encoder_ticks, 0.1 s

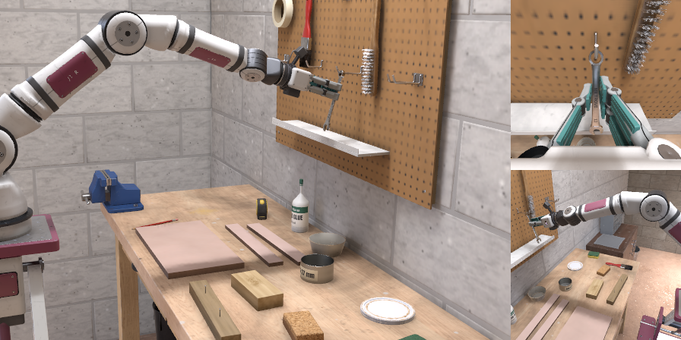R joints 87 46 1 64 57 -5 124, 136 -883 494, -1 -96 -29, -100 1 1, 12. Torso joints 586. Camera -1398 -8 697, 89 -38 -24, -39 -92 1
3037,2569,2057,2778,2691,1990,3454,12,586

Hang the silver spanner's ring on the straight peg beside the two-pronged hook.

3169,2603,2307,2795,2495,1865,3482,0,586
